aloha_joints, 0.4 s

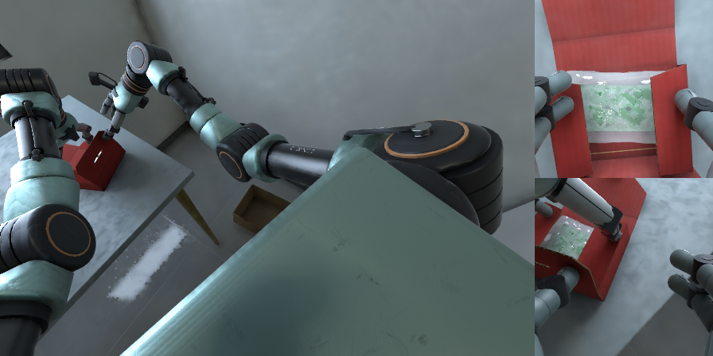R joints 50 -6 57 38 -79 33, 728 -23 870, 35 68 -64, 89 -46 0, 76, tips 0 -47 146, 12 46 147, -12 46 147. L joints 64 -19 35 -25 -88 136, 723 92 837, 26 21 -94, 53 -85 -4, 86, tips 0 52 145, 12 -51 147, -12 -51 146. Torso joints 591. Base. Camera 104 -46 1336, 37 -34 -87, -68 -74 0
[1.109, -0.335, 0.619, -0.430, -1.540, 2.372, 0.68, 0.000, 0.052, 0.145, 0.012, -0.051, 0.147, -0.012, -0.051, 0.146, 0.876, -0.108, 0.991, 0.662, -1.385, 0.579, 0.60, 0.000, -0.047, 0.146, 0.012, 0.046, 0.147, -0.012, 0.046, 0.147, 0.591, 0.000, 0.000, 0.000]

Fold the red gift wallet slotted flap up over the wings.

[1.108, -0.334, 0.616, -0.429, -1.537, 2.372, 0.68, 0.000, 0.052, 0.145, 0.012, -0.052, 0.147, -0.012, -0.052, 0.146, 0.906, -0.118, 0.919, 0.650, -1.337, 0.566, 0.60, 0.000, -0.047, 0.146, 0.012, 0.045, 0.146, -0.012, 0.046, 0.147, 0.591, 0.000, 0.000, -0.001]
